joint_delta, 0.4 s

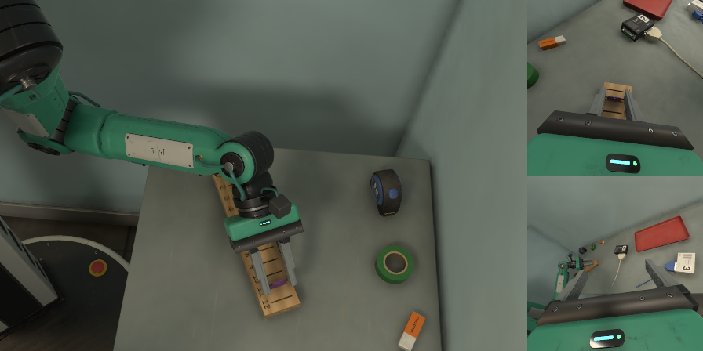R joints 46 26 -24 116 -100 82 11, 559 -59 383, 22 83 -51, 81 -44 -38, 110. L joints -23 1 42 126 -126 73 -49, 377 436 45, 74 -20 -64, -26 -97 0, 34. Torso joints 746. Camera 612 216 971, -38 29 -87, 57 82 2

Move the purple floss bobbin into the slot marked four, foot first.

L501508504518502514520494
